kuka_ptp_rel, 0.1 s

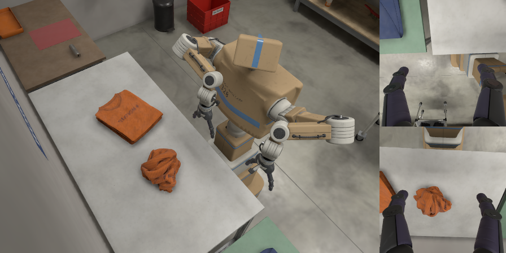R joints 128 -9 -98 97 -70 34 110, 284 9 334, 0 0 -100, 0 100 0, 126, tips 0 -74 146, 0 74 147. L joints -7 133 25 134 -65 38 -114, 258 375 359, 0 0 -100, 0 -100 0, 126, tips 0 75 146, 0 -74 147. Torso joints 587. Base. Camera 880 657 1558, -36 -45 -82, -81 59 3

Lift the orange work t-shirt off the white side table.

SET_base({forward -0.8, left 12.5, turn_left 0.16})
